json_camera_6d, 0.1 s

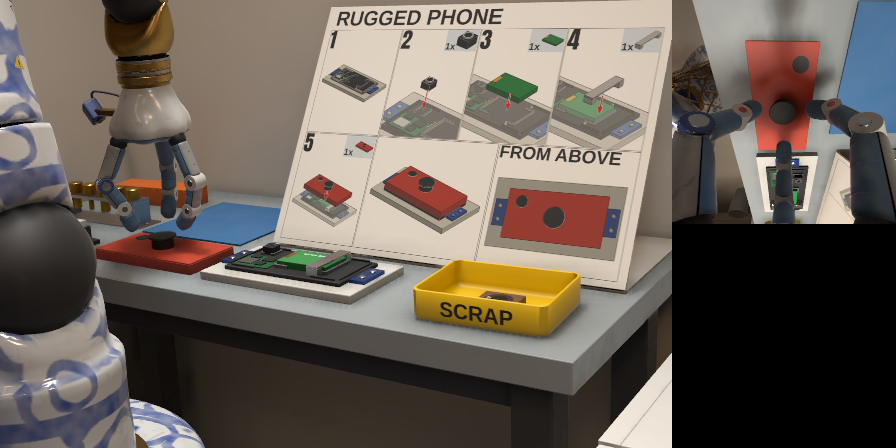R -200 -12 1156, 6 96 28, 90 -18 41, 51, tips 0 -33 147, 29 17 147, -29 17 147. Camera 329, -6 -96 -26
{"arm": {"position": [-0.200, -0.012, 1.156], "rotation": [-0.440, -0.225, 0.869, 0.896, -0.179, 0.407], "gripper": 0.051, "thumb": [0.000, -0.033, 0.147], "index": [0.029, 0.017, 0.147], "middle": [-0.029, 0.017, 0.147]}}

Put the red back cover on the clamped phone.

{"arm": {"position": [-0.202, -0.009, 1.157], "rotation": [-0.441, -0.204, 0.874, 0.896, -0.162, 0.414], "gripper": 0.051, "thumb": [0.000, -0.033, 0.147], "index": [0.028, 0.016, 0.147], "middle": [-0.029, 0.017, 0.146]}}
